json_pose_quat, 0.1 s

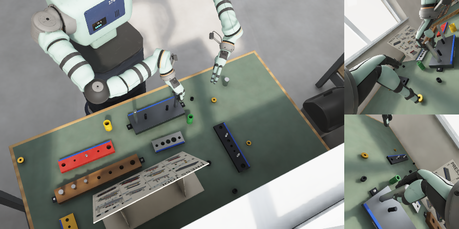R 469 54 116, 2 -1 -100, 100 -3 2, 12, tips 13 25 104, 20 49 105, 5 51 105. L 515 232 163, 9 -36 -93, -55 76 -35, 81, tips 13 10 103, 18 -89 104, 3 -90 105. Base. Camera 896 -439 1229, -30 33 -89, 68 73 4
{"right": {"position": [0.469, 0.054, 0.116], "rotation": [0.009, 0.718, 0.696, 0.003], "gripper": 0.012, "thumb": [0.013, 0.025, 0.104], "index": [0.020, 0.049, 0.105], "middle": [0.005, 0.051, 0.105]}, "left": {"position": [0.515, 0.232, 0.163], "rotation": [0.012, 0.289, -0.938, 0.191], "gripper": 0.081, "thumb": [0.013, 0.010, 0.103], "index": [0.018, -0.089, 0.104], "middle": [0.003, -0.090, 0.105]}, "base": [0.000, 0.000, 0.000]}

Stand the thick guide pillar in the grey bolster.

{"right": {"position": [0.469, 0.054, 0.111], "gripper": 0.000, "thumb": [0.015, 0.041, 0.099], "index": [0.018, 0.040, 0.102], "middle": [0.005, 0.042, 0.101]}}
